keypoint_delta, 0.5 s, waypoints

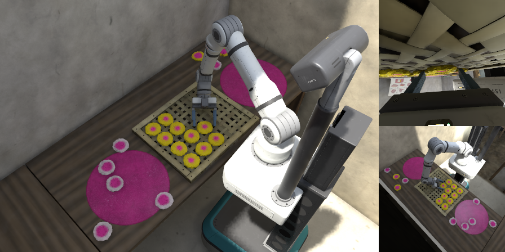R 77 1318 992, 1 53 -85, 100 1 2, 83. Base. Camera 1360, 0 80 60, 100 -1 0

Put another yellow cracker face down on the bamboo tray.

R499444520499536527498548539 B500500500
